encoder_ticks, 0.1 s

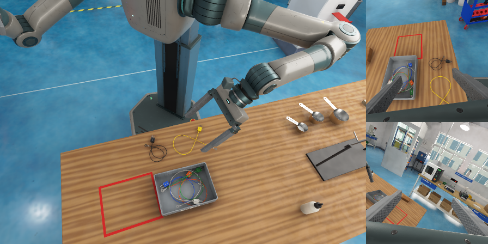R joints 54 27 -8 115 -93 75 -27, 627 -105 473, 39 91 -13, 89 -34 32, 128. L joints 101 110 -105 141 -91 48 -7, 399 401 176, 53 -40 -74, -60 -80 0, 128. Torso joints 738. Camera 734 506 780, -48 -23 -85, -52 85 6
2665,2355,1959,3351,988,2900,1746,128,3201,3304,851,3657,1010,2600,1965,128,738

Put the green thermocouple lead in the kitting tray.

done
